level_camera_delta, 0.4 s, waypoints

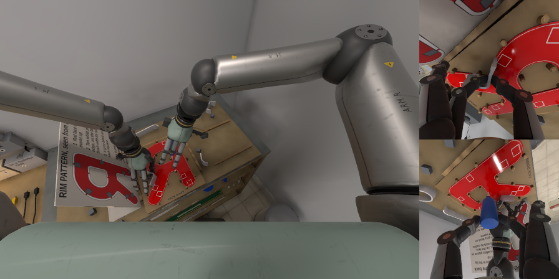R -143 462 298, -44 90 -1, 0 -2 -100, 28, tips 0 -24 144, 23 84 143, 0 23 146, -23 77 145. L -262 611 242, 11 98 -17, 20 14 97, 0, tips 0 11 144, 23 -78 145, 0 -7 147, -23 -84 143. Base. Head 0 55. Camera 672, 0 82 57, 100 0 0

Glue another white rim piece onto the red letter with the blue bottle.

R500500500500500500485t500508497i500505496m500487495r500500500 L500497500500500500499t500494497i500500500m500509497r500495497 B500500500
